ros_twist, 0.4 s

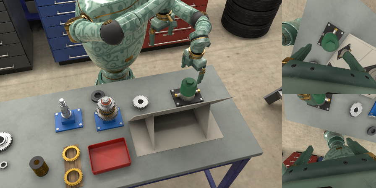R 345 51 274, 0 0 -100, 0 -100 0, 110. L 543 67 173, -1 0 -100, 98 -19 -1, 110. Base. Camera 1036 -706 1105, -46 42 -78, 66 75 1

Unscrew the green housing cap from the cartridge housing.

right_twist: {linear: {x: 0.000, y: 0.000, z: 0.000}, angular: {x: 0.00, y: 0.00, z: 0.00}}
right_gripper: {position: 0.110}
left_twist: {linear: {x: 0.002, y: -0.011, z: -0.005}, angular: {x: 0.00, y: 0.01, z: -0.16}}
left_gripper: {position: 0.110}
cmd_vel: {linear: {x: 0.000, y: 0.000}, angular: {z: 0.000}}
